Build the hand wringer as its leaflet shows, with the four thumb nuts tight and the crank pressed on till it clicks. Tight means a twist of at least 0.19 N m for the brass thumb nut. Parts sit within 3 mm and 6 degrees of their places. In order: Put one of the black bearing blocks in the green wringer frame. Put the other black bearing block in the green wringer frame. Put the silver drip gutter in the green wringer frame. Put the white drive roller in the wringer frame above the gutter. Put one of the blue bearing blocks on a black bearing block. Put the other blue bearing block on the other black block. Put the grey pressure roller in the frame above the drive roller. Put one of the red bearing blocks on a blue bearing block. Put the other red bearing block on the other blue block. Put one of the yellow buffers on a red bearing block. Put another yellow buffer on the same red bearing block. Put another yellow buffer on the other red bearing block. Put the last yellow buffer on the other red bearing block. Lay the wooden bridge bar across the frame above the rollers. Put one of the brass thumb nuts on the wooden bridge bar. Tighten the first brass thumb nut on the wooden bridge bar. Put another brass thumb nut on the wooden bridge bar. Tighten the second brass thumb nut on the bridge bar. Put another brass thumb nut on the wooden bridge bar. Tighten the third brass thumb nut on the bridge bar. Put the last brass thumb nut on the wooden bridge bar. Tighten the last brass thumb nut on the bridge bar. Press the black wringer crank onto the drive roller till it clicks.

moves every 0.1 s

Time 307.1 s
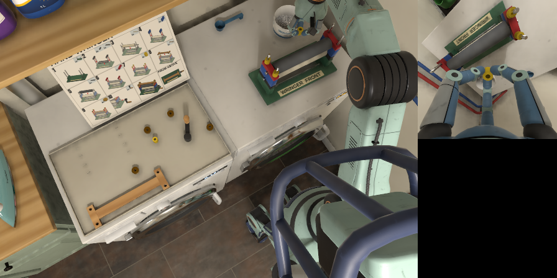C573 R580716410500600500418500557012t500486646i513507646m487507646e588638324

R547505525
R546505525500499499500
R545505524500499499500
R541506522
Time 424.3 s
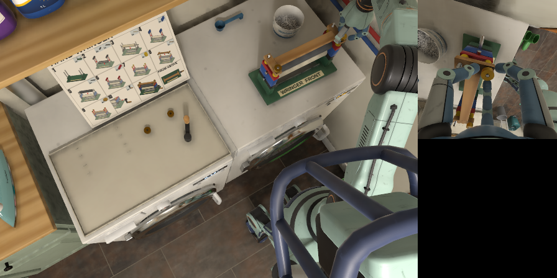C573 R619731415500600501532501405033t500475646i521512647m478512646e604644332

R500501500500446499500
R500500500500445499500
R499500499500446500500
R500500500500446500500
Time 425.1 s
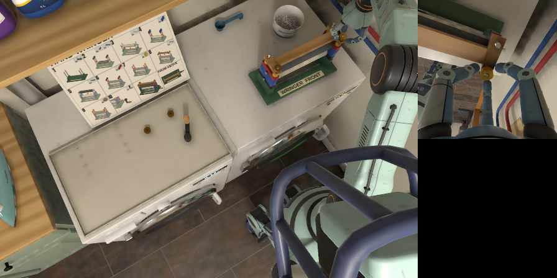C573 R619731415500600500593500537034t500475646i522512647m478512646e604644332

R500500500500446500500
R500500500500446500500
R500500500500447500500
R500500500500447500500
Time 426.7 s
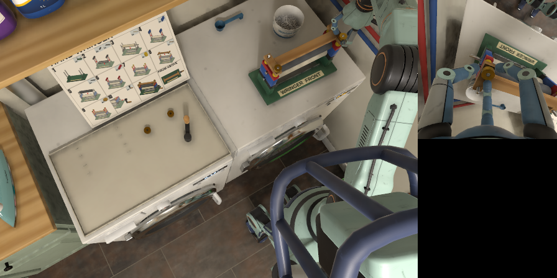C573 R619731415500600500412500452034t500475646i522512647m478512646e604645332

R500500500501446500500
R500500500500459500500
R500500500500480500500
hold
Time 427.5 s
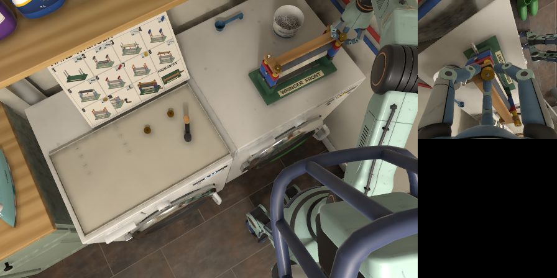C573 R619731415499600500453500412028t500478646i519511646m481511646e604644332

Rt500504500i496498500m504498500
Ri501501502m499501502
Rt500500501i498499499m502499499
Rt500508495i487492492m513493492
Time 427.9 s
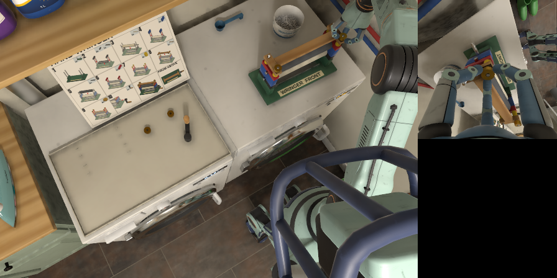C573 R619731415499600500453500412023t500481646i517510646m482510646e604644332

Rt500516491i478487486m522487485
Rt500517490i477487485m523487485
Ri478488486
Rm522489486
Rt500515492
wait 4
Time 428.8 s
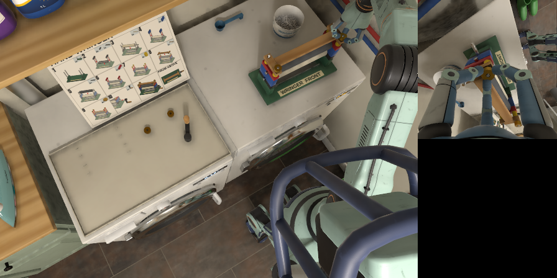C573 R619732415499600500453500412018t500484644i515509645m485508644e604644332

R501499500500504500500
R501499500500523500500
R500499500500543500500
R500499500500552500500
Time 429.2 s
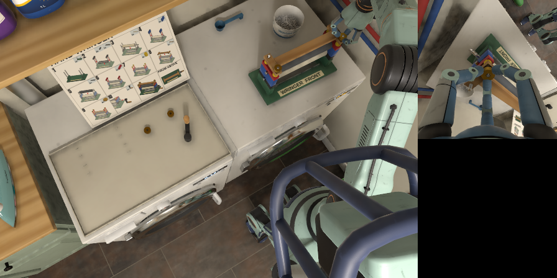C573 R619732415500600500420500440018t500484644i516509645m485508644e604644332

R500499500500554500500
R500499500500554500500
R500499500500554500500
R500499500500554500500i478489487m522489486
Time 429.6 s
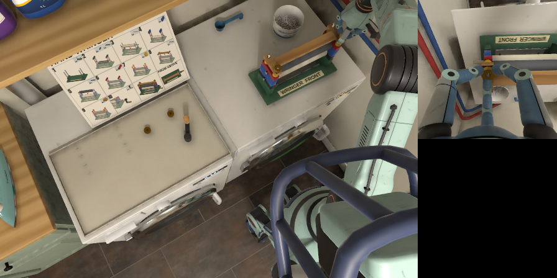C573 R620732415500600501401500516018t500484644i516508645m485508644e604644332

R500499501500554501500
R500499501500555501500
R500499501500554500500
R500499501500554500500
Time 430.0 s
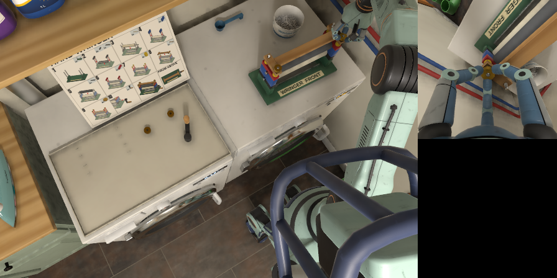C573 R620732414500600500444500583018t500483645i517508645m486508644e604644332

R500499501500554501500
R500499501500555501500t500517491i477491487
R500499501500554500500
R500499501500554500500
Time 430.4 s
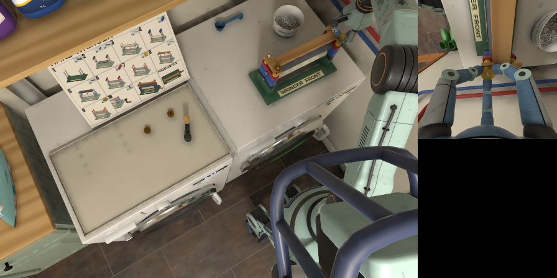C573 R620732414500600500522500598018t500483645i516508645m486508644e604644332

R500499502500554500500
R500499502500554500500
R500499502500555500500
R500499502500555500500
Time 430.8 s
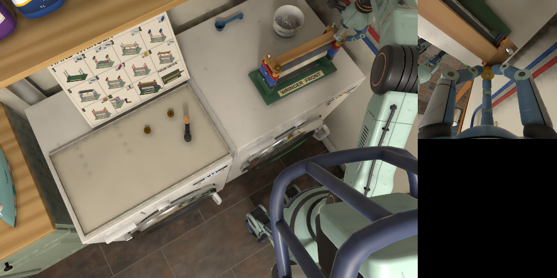C573 R619732414500600500586500550018t500483645i516508645m485508644e604644332

R501499502500555500500
R501499502500554500500
R501499502500553500500t500517490i479491488
R501499501500554500500
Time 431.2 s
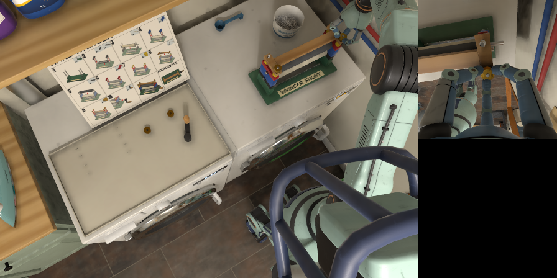C573 R619732414500600500596500473018t500483644i515509645m484508644e604645332

R501498501500554500500
R502498501500555500500
R502498501500554500500
R502498501500554500500
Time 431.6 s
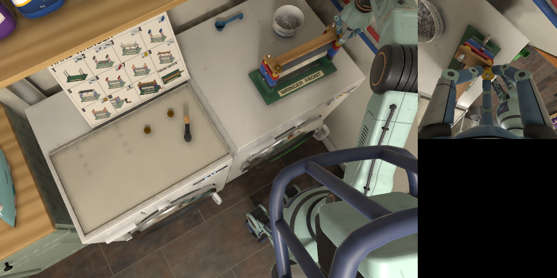C573 R619732415500600500546500411018t500484644i515509645m484508644e604644332

R502498500500551500500m524490485
R501498500500532500500
hold
hold
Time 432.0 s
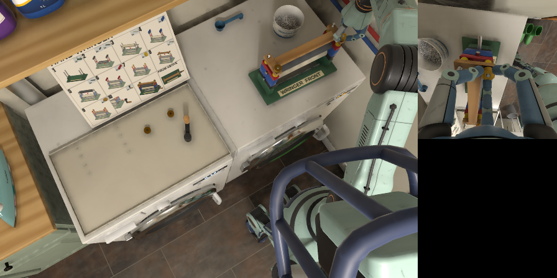C573 R619732415500600500509500400018t500484644i515509645m485509644e604644332

R501498500500500500500
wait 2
Rt500512494i484492492m518492489
Rt500504498i494497498m507497497
Rt500499500i501500500m499500500
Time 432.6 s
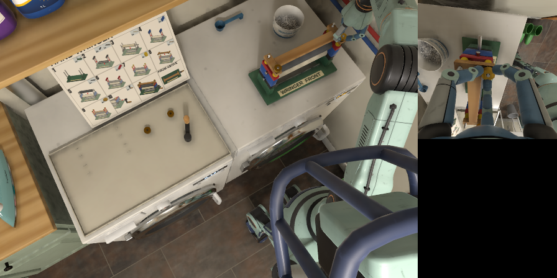C573 R619732415500600500509500400019t500483644i516510646m484509645e604645332

Rt500497500i502502500m498501500
Rm498501500
Ri501501500
Ri501500500
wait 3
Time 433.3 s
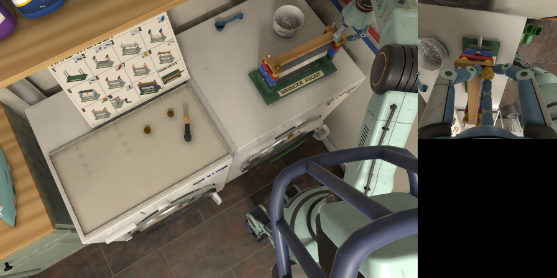C573 R619731415500600500509500400025t500481644i518511646m481510645e604644332

R500501500500496500500
R500501500500478500500
R500500500500459500500
R500500500501449500500
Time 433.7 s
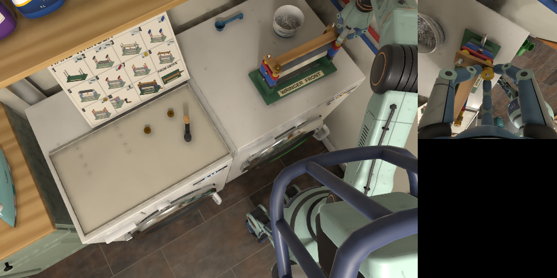C573 R619731415500600500549500413025t500481644i518511646m481510645e604645332

R500500500501447500500
R500500500500448500500t500498501i502501500m500501500
R500500500500448499500
R500500500500447500500
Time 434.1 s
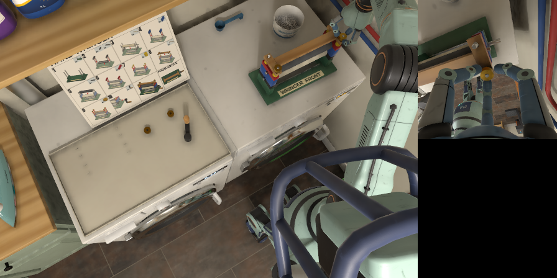C573 R619732415500600500596500473028t500479645i520512646m481511645e604644332

R500499500500447500500t500498500m499501500
R501500500501447500500t500497501i501501501m498501501
R500500500501448500500t500497501i502501501m498501501
R500500500500448500500m498501501
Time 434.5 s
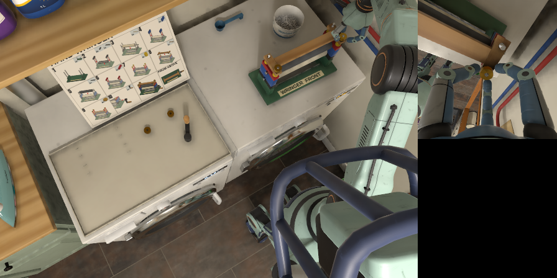C573 R619731415500600501587500550032t500476646i521513647m479512646e604644332

R500500500500447500500t500498501
R500500500500448500500
R500500500500448500500
R500500500500448500500
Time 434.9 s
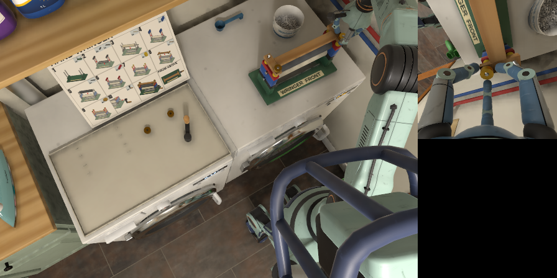C573 R619731415500600500535500593034t500475647i522513647m479513646e604644332

R500500500500447500500
R500500500500448499500
R500500500501448499500
R500500500500447500500
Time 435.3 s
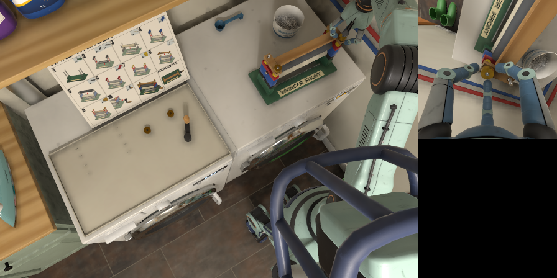C573 R619732415500600501458500591034t500475647i522513647m479513646e604644332

R500500500500447500500
R500500500500447500500
R500500500500448500500
R500500500500448500500
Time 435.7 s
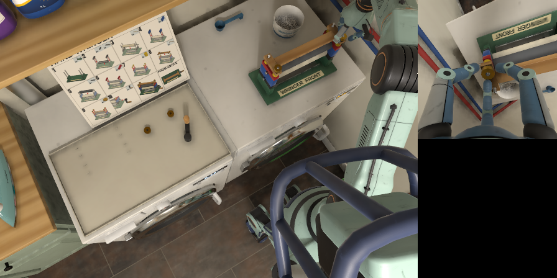C573 R619731415500600500403500524034t500475647i522513647m479513646e604645332

R500500500501448500500
R500500500501447500500
R500500500500451499500
R500500500500470499500
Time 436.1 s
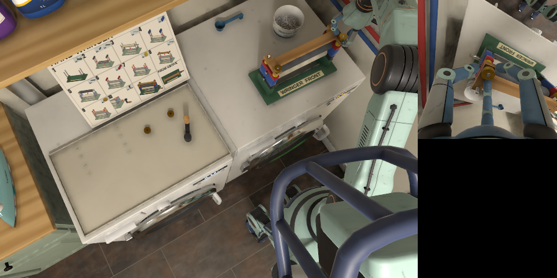C573 R620732415500600500411500454034t500475647i522513647m479513646e604644332

R500500500500490500500
hold
R500500500500500500500
Rt500506500i495497500m505497500
Rt500503499i496498499m503498499
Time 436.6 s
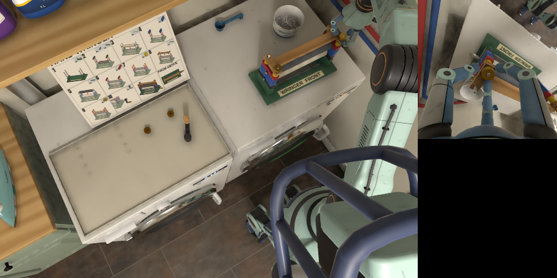C573 R620732415500600500413500450034t500475647i522513647m479513646e604644332

Rt500511496i486492494m514492494
Rt500505500i496497500m504498500
R500500500t500502501i501501500m497501501
Rt500503499i492496497m506496498
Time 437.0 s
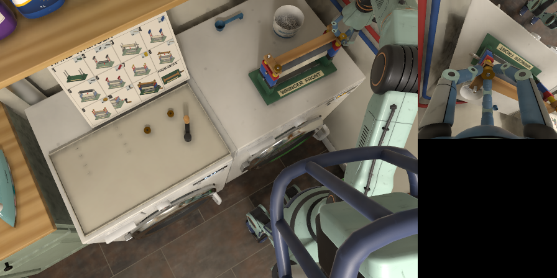C573 R619731415500600500413500450022t500482646i518510647m483510646e604644332

Rt500513492i479489487m519489488
Rt500521486i470483478m529483478
Rt500521487i470483478m529484478
Rt500520488i471485479m528484479
Ri471486480
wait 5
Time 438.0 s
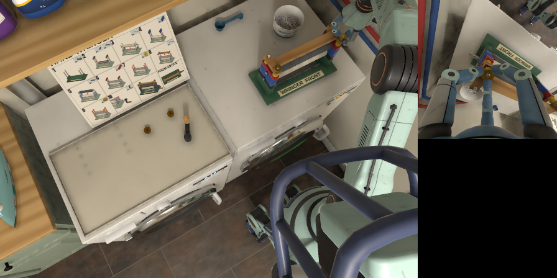C573 R620732415500600500413500450018t500484644i516508645m485509645e604644332

R500499501500503500500
R500499501500521500500
R500499500500541500500i470487480m528483479
R500499500500550500500
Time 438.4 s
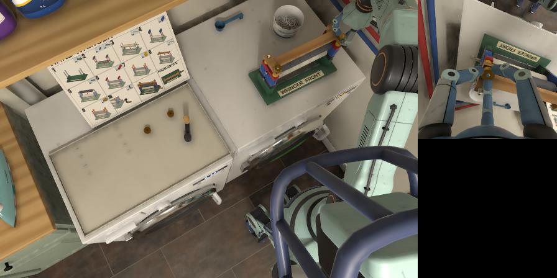C573 R620732415500600500405500469018t500484644i516508645m485509645e604644332

R500499501500552500500
R500499501500552500500
R500499501500553500500
R500499501500553500500
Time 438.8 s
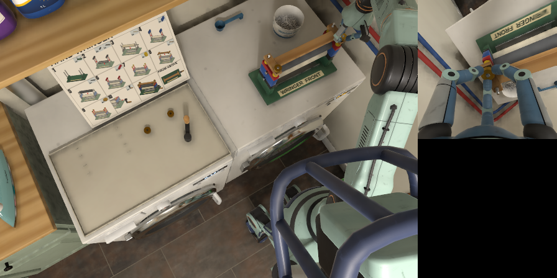C573 R619732414500600500415500553018t500484644i516508645m485509645e604644332

R500499502500552500500i469488480
R500499502500552500500
R500499502500552500500
R501499502500552500500
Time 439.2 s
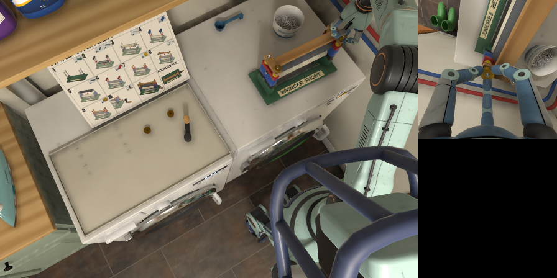C573 R619732414500600500477500597018t500483644i515508645m485508645e604644332

R501499501500552500500
R501499501500552500500
R501499501500552500500
R501499501500552500500i470490480
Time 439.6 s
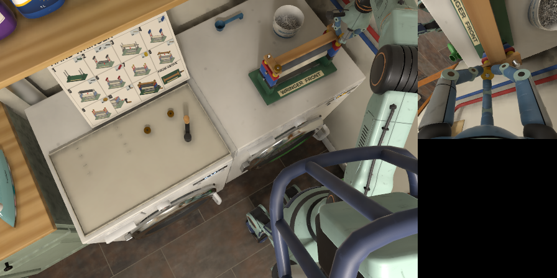C573 R619732414500600500543500590018t500483644i515508645m485508645e604644332

R501499501500552500500
R501499501500552500500
R501499501501549500500
R501499501501531500500
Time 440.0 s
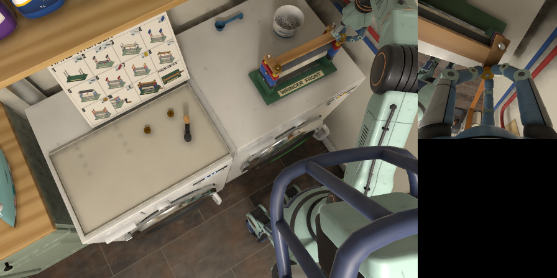C573 R619732414500600500596500528018t500483644i515508645m488512644e604644332

R501499501500511500500i469491480m524479480
R501499502500503500500m522478480
hold
R501499502500504500500m522477480
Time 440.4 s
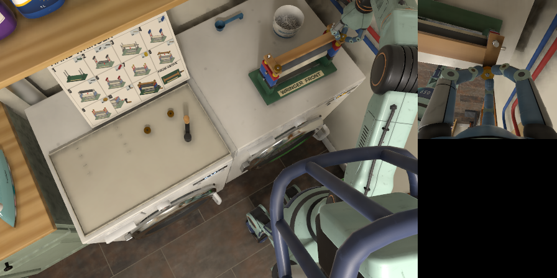C573 R619732414500600500598500519017t500483644i515508645m488512644e604644332

R501499502500520500500
R500499501500534500500
R500499501500526500500
R501499502500511500500i469491480m521475479
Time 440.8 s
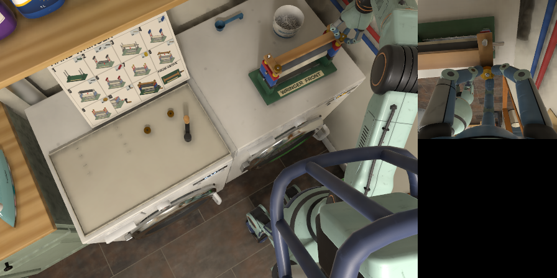C573 R619732414500600500599500486018t500483644i515508645m489512644e604644332

hold
hold
Rt500511495i484494492m513488491
Rt500501500i499500500m501500500
Rt500498500i502501500m498501500
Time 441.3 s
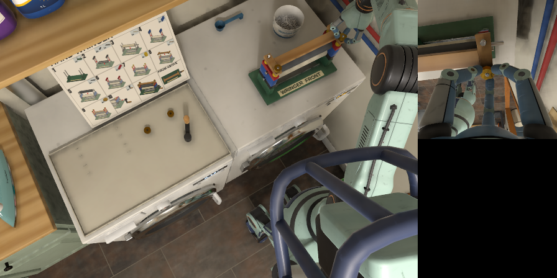C573 R619732414500600500599500485021t500481645i517508646m488513645e604644332

Rt500496500i503503500m497502500
Ri503503499m497501499
R500500500t500498499i503502500
hold
Rt500498501i503502501m496500501
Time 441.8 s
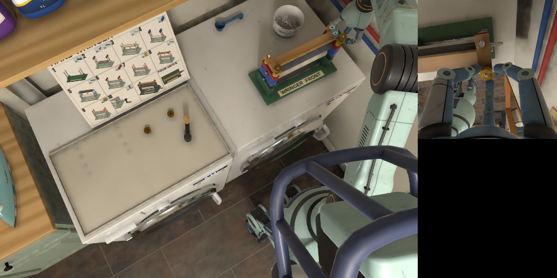C573 R620732415500600500599500484028t500477645i520511645m484515644e604645332

Rt500497502m494499502
Rt500497502i503502501m494499502
R495493498500498500500t500498501i502502501
R487482494500495500500m498500501
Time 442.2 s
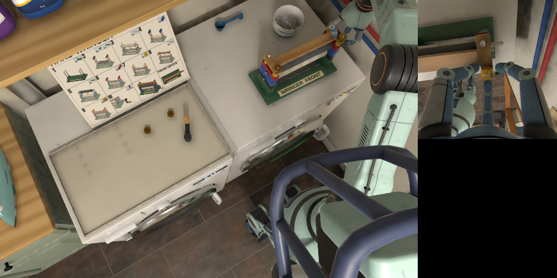C573 R619731415500600500599500485035t500474647i523513646m478514646e603644332

R475478489500489500500t500499500
R461484484500479500500m499500500
R452491481500472500500
R449495480500470500500
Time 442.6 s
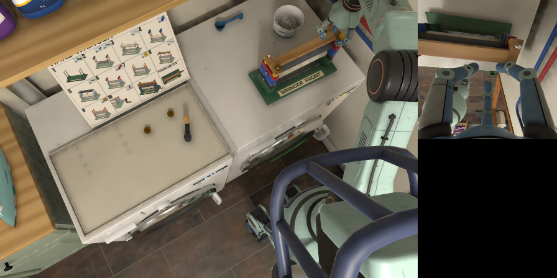C573 R603724408500600501599500513037t500473647i523513646m477514647e596637324

R449496479500470500500
R449496479500470500500
R450496480499470500500
R449496480499470501500
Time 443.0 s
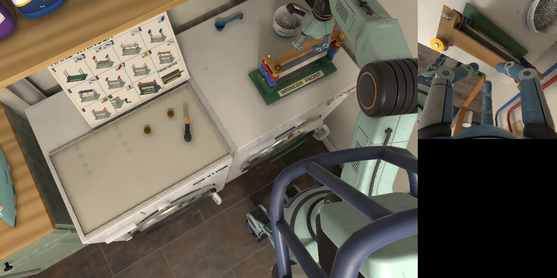C573 R581722399501600501583499556037t500473647i523513646m477514646e588632316

R449496480500471501500
R449496480500470500500
R450496479499470500500
R450497480499471501500
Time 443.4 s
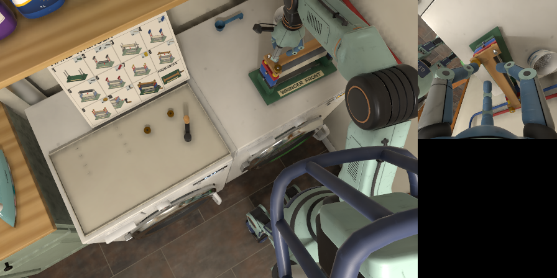C573 R562720391501600501555499584037t500473647i523513646m477514646e582629311

R450497481500471501500
R450499480500470501500
R450502480500471500500
R449507480500470500500
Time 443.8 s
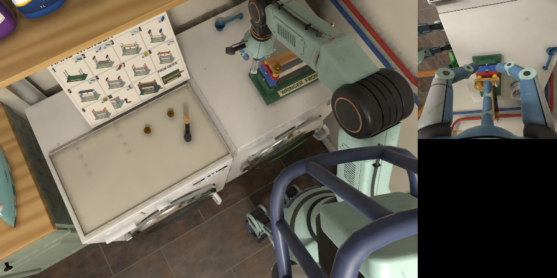C573 R537720382501600501508499600037t500473647i523513646m477514646e575630308

R450512481499470501500
R453518481499471501500
R453521481500470500500
R453522482500470500500
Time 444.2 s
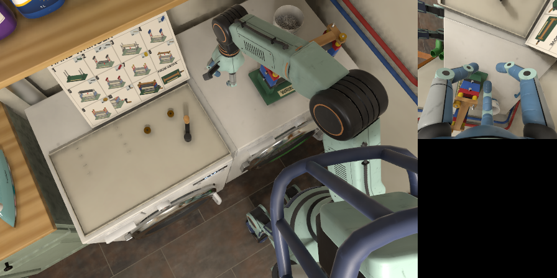C573 R516727373501600501463500593037t500473647i523513646m477514646e566633309

R453523482500470501500
R454524482500471501500
R455523482500471501500
R454522482500470501500
